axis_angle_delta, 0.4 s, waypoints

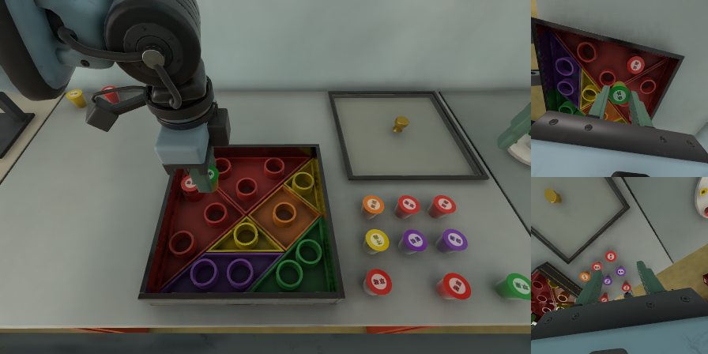R 427 -348 179, 0 0 -100, -43 -90 0, 60. L 436 90 109, 1 0 -100, 100 0 1, 34. Base. Head 0 55. Camera 211 0 419, 58 0 -82, 0 -100 0

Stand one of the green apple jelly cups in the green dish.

right position: 0.0 0.0 0.0; rotation: 0.77 -0.63 -0.06 0.1
left position: -8.4 -14.3 -1.0; rotation: -0.88 0.42 -0.21 0.2; gripper: 3.3
base: 0.0 0.0 0.0
head: -0.1 -0.1
